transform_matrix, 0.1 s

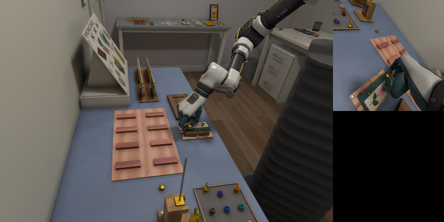R 312 -436 803, 0 0 -100, 94 -34 0, 5, tips 17 32 107, 18 60 108, 7 44 69, -10 42 61, -22 40 55. Base. Camera 892 -176 1310, -70 -44 -57, -56 82 5
matrix: 0.343 0.939 0.000 0.312 0.939 -0.343 -0.002 -0.436 -0.002 0.001 -1.000 0.803; gripper: 0.005; thumb: 0.017 0.032 0.107; index: 0.018 0.060 0.108; middle: 0.007 0.044 0.069; ring: -0.010 0.042 0.061; little: -0.022 0.040 0.055
base: 0.000 0.000 0.000

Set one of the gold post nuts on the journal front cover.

matrix: 0.343 0.939 0.000 0.311 0.939 -0.343 -0.002 -0.435 -0.001 0.001 -1.000 0.803; gripper: 0.002; thumb: 0.017 0.034 0.106; index: 0.018 0.057 0.107; middle: 0.006 0.044 0.069; ring: -0.010 0.041 0.061; little: -0.021 0.040 0.055
